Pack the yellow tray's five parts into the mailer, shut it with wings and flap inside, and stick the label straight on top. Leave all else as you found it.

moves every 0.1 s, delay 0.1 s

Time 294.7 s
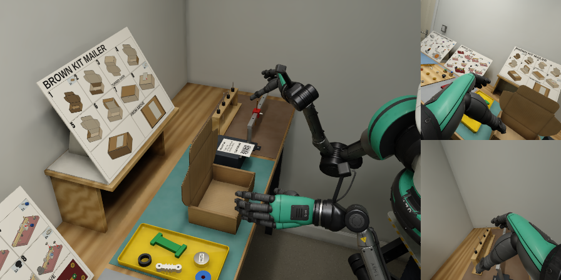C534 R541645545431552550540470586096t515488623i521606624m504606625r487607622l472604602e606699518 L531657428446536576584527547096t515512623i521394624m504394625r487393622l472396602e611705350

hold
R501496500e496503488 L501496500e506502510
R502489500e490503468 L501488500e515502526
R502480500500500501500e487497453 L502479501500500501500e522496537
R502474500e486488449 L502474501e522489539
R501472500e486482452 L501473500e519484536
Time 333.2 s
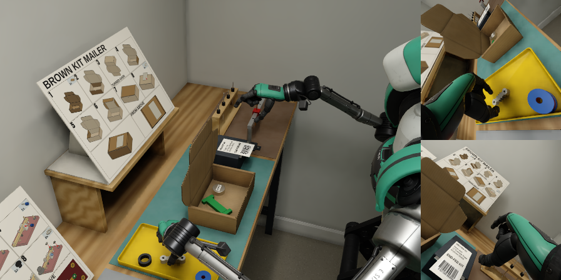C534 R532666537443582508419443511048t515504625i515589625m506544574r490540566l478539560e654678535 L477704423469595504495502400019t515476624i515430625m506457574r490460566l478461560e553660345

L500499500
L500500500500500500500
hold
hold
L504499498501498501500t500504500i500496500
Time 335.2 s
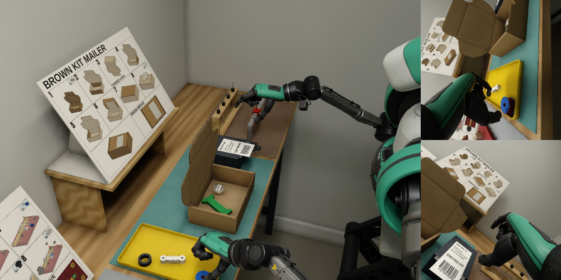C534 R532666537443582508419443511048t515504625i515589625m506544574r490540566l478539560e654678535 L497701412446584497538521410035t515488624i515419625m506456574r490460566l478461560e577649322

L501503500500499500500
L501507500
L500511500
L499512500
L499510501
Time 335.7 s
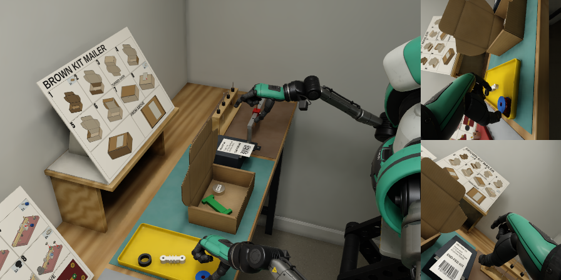C534 R532666537443582508419443511048t515504625i515589625m506544574r490540566l478539560e654678535 L497704412446584496539521410035t515488624i515419625m506456574r490460566l478461560e578652322

L499506502
L498503504
L498502506
L496502507
L495500508
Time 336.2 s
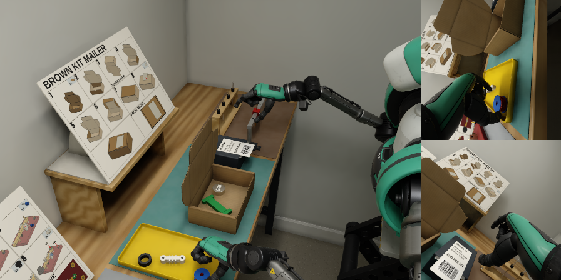C534 R532666537443582508419443511048t515504625i515589625m506544574r490540566l478539560e654678535 L497707413446584496539521410036t515488624i515419625m506456574r490460566l478461560e578655324

L495500509
L496499510
L497499508
L497500505
L499500503
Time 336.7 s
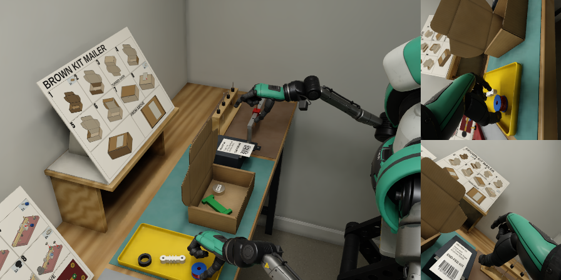C534 R532666537443582508419443511048t515504625i515589625m506544574r490540566l478539560e654678535 L494707418446584496539521410036t515488624i515419625m506456574r490460566l478461560e576660328

hold
hold
hold
L500498498499499500500
L501495496498498499500
L502493495496497497500
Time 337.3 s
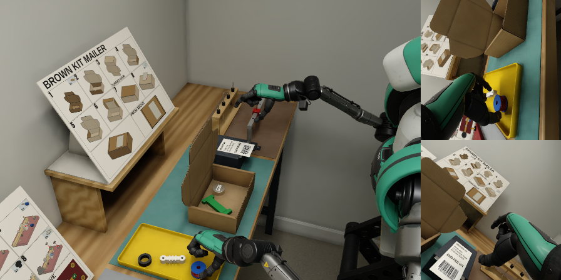C534 R532666537443582508419443511048t515504625i515589625m506544574r490540566l478539560e654678535 L494707418446584496540521411036t515488624i515419625m506456574r490460566l478461560e575661328

L502493495493496495500
L501494497491494494500
L501496498490493494500
L501498500491495495500
L501498500494497496500
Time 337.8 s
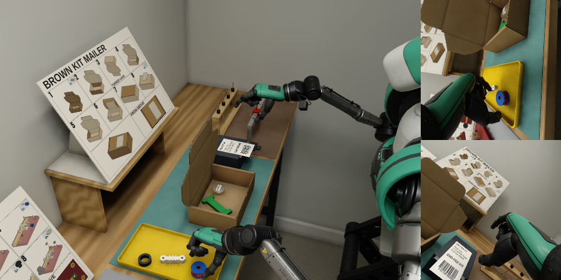C534 R532666537443582508419443511048t515504625i515589625m506544574r490540566l478539560e654678535 L495704416454586481548506413036t515488624i515419625m506456574r490460566l478461560e571661331

L500498500497498498500
hold
L500500500
hold
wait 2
L500502501
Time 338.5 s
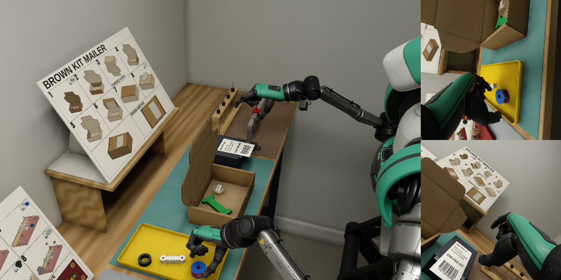C534 R532666537443582508419443511048t515504625i515589625m506544574r490540566l478539560e654678535 L495703415457587474551500414036t515488624i515419625m506456574r490460566l478461560e569663333

L499506502
L499510504
L499512504t500497500i500503500
L500512503t500495500i500505500
L500512501t500495500i500505500
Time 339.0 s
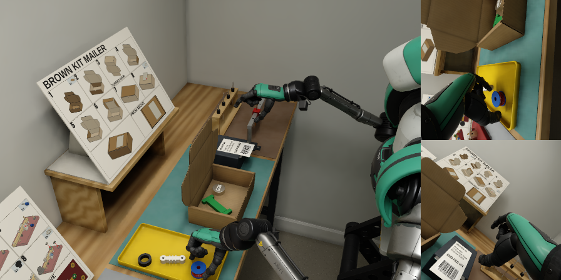C534 R532666537443582508419443511048t515504625i515589625m506544574r490540566l478539560e654678535 L495708417457587474551500414033t515487624i515421625m506456574r490460566l478461560e570665335

L500508501t500496500i500505500
L500505500t500496500i500504500
L500502500t500496500i500504500
L500501500t500496500i500504500
Lt500496500
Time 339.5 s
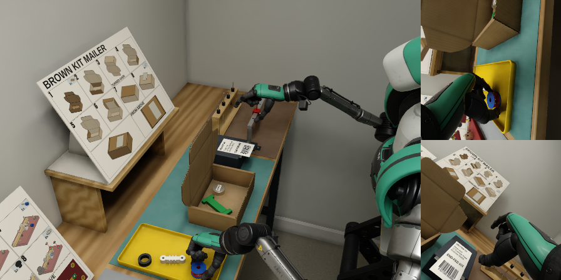C534 R532666537443582508419443511048t515504625i515589625m506544574r490540566l478539560e654678535 L495711417457587474551500414023t515480624i516428625m506456574r490460566l478461560e570667336

Lt500496500i500504500
Lt500496500
Lt499500500i499500500
Lt500487497i501513497m500500499r500500499l501500499
Lt502474492i503525492m500500497r500500497l501500497
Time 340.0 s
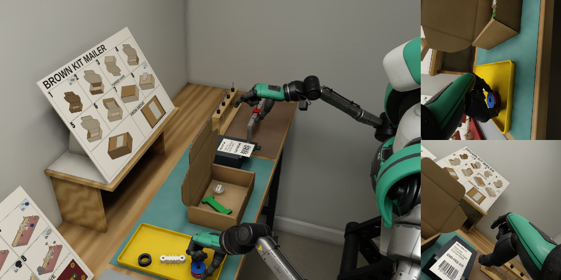C534 R532666537443582508419443511048t515504625i515589625m506544574r490540566l478539560e654678535 L495711417457587474551500414019t515477624i515430625m506456574r490460566l478461560e570667336

Lt503466487i505533486m500500497
Lt503468488m500500497r500500497l501500497
Lt503467488i505533486m500500497r500500497l501500497
Lm500500497
L500498503t505467487m500500497r500500497l500500498
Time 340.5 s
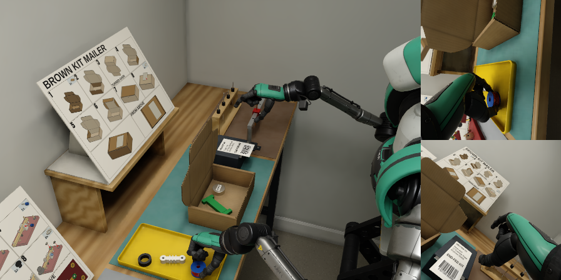C534 R532666537443582508419443511048t515504625i515589625m506544574r490540566l478539560e654678535 L495711417457587474551500414015t514474624i518432625m506456569r490460561l480461556e570667336

L501493508
L503485518500501500500m500500497r500499497l500499498
L505478529
L507473540500502500500
L509471548500503500500t504467487m500499498r499499499l500499499
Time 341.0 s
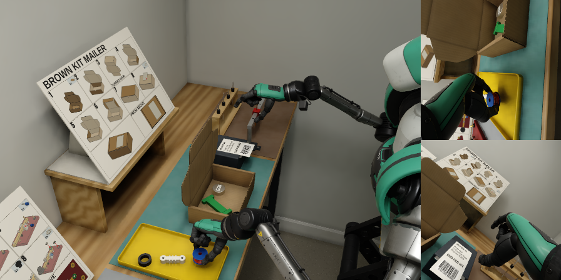C534 R532666537443582508419443511048t515504625i515589625m506544574r490540566l478539560e654678535 L496704426457587475550500414015t515474624i515432625m506456565r491459557l479460552e568669340

L511472552500503500500
L512475553500502500500
L513483554501502500500r500499499l500499499
L513490554501503500500
L511496546500503500500
